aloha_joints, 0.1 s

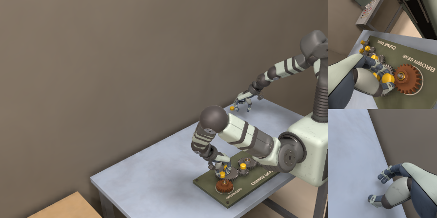R joints 124 30 23 86 8 -14 -56, 610 -228 69, -1 -1 -100, 85 52 -1, 39, tips 13 14 104, 20 65 105, 5 65 105, -8 34 55. L joints 155 41 -5 129 3 -38 -124, 321 226 81, 0 -1 -100, 24 97 -1, 17, tips 13 -22 104, 20 -52 106, 5 -53 105, -8 -35 47. Torso joints 728. Base. Camera -586 1197 1209, 68 -52 -52, -63 -77 -6
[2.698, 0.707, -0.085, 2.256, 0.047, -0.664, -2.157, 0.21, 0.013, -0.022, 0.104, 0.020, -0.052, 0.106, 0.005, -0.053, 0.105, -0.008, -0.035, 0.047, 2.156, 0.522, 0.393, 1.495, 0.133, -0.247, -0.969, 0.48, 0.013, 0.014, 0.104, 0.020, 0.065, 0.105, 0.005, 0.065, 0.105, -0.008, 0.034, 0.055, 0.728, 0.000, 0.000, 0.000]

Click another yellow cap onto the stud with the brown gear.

[2.738, 0.713, -0.138, 2.299, 0.062, -0.651, -2.195, 0.03, 0.015, -0.044, 0.096, 0.018, -0.038, 0.101, 0.005, -0.043, 0.101, -0.008, -0.035, 0.047, 2.075, 0.472, 0.427, 1.339, 0.190, -0.237, -0.844, 0.48, 0.013, 0.013, 0.104, 0.020, 0.065, 0.105, 0.005, 0.065, 0.105, -0.009, 0.034, 0.055, 0.728, 0.000, 0.000, 0.000]
